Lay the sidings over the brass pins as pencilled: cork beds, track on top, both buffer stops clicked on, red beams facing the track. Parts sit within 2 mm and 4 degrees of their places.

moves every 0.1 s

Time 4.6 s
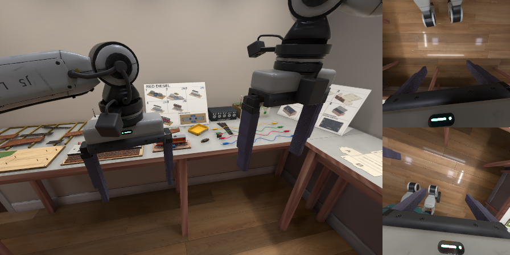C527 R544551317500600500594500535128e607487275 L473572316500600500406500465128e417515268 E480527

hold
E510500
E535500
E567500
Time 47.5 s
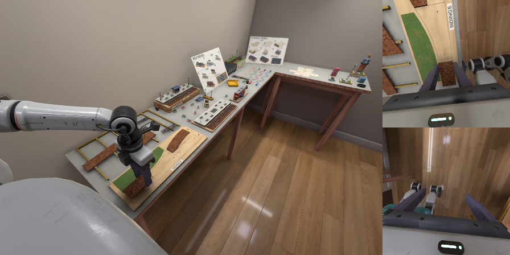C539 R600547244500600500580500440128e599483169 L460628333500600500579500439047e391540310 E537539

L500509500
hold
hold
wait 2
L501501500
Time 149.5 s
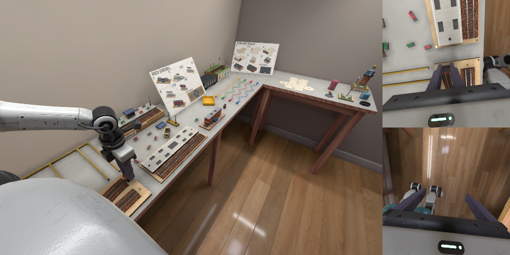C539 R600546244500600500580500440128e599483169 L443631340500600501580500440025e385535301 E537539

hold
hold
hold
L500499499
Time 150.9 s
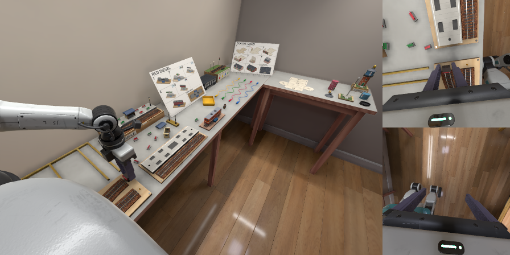C539 R600546244500600500580500440128e599483169 L443630340500600501580500440035e385535301 E537539

L499485500500499500500
L498477502500495499500
L494474504500489499500
L488481509499477499500e495501490
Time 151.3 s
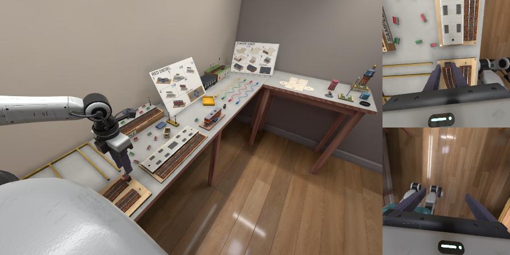C539 R600546244500600500580500440128e599483169 L441620341501600501587500451035e383533297 E537539

L483492514499466499500e497504494
L480499517499459499500
L478500518500457499500
L477501518500457499500
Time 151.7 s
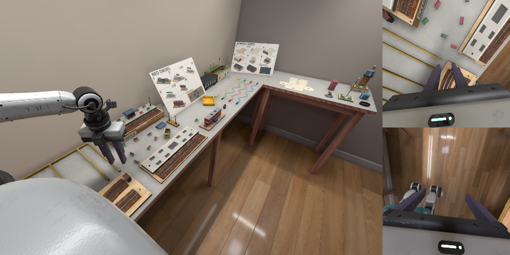C539 R600547244500600500580500440128e599483169 L432620349502600501599497510035e382534294 E537539

L478500519500457498500
L478499519501456498500
L478499519501456499500e498501496
L478500519501457499500e499502498
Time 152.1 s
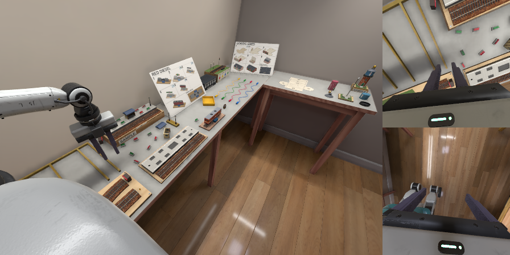C539 R600547244500600500580500440128e599483169 L422619357504600503572495569035e381533293 E537539

L478500519501457499500e500502500
L477500519501457500500
L476500520502457500500
L474501524502459500500
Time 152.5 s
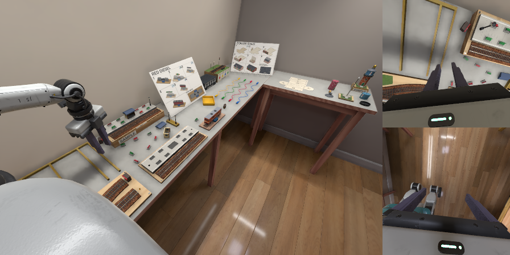C539 R600546244500600500580500440128e599483169 L411619366502600507515492599035e381533293 E537539

L471503527502463500500
L468505533502467501500
L466506536502472501500
L467506536502476501500
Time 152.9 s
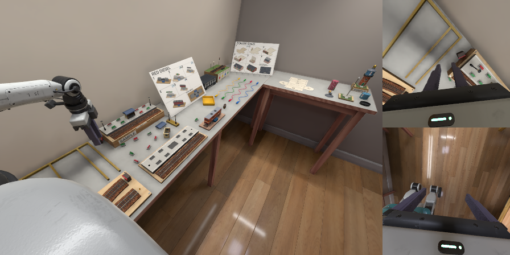C539 R600546244500600500580500440128e599483169 L397621380497600509468490594035e385535301 E537539

L469506534502480501500
L477505526502486501500
L485503517501491501500
L493501508501496501500
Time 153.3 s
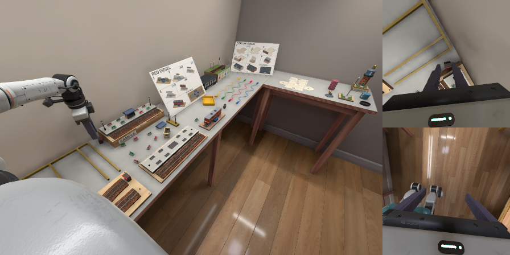C539 R600546244500600500580500440128e599483169 L388623390495599510450489586035e391538310 E537539

L498500503501499501500
hold
hold
hold
L499505500
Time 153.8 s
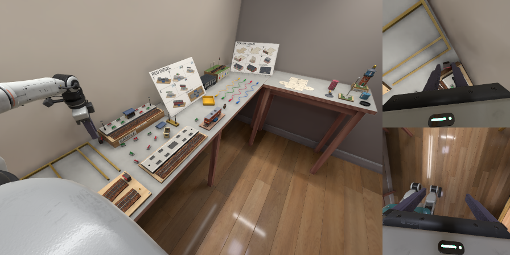C539 R600546244500600500580500440128e599483169 L388623390494599510450488586035e391539310 E537539

L498511501500499501500
L499515502
L500515503500499500500
L499515502
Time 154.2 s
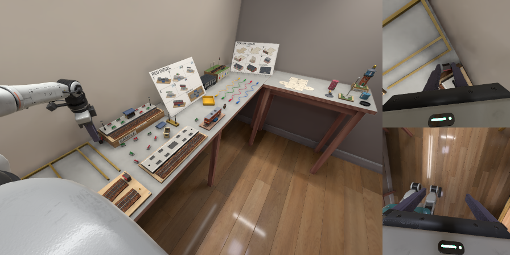C539 R600546244500600500580500440128e599483169 L388629391493599510449488585035e393540312 E537539

L498514501
L499512501
L499508501
hold
